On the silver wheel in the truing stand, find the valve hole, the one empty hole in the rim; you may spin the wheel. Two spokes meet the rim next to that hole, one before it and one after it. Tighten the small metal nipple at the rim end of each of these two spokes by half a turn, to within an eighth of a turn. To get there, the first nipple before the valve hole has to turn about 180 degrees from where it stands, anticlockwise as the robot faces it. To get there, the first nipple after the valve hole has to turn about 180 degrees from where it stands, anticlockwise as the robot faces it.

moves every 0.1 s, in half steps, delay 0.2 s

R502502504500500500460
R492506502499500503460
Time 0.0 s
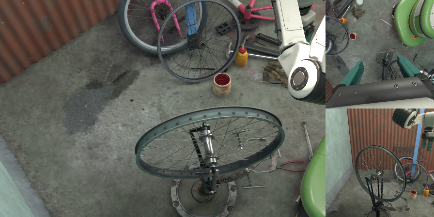C557 R586738460500600501563500422094e574683381

R486510503500498504460
R472518503498496510500
R456526502497494517500
R435534500497492524500e494476476
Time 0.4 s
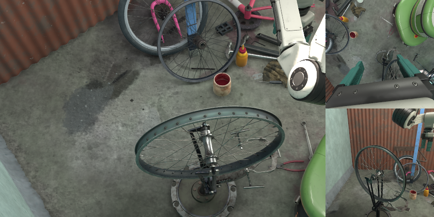C557 R581740459495600500564503424093e574683380

R416538494495490530460e490474476
R403538486490488532460e492478479
R398534480488486533460e494482483
R398530476485486532460e492484484
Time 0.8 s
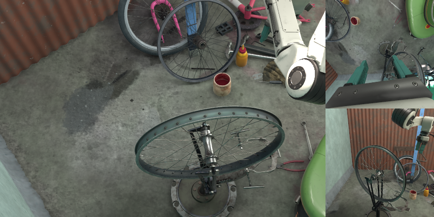C557 R566746457477597495568512428061e573682382

R400526472485486532460e492486488
R404520470481484530460e492490493
R408516469481482528466e490492498
R411512467480480526500e489494501
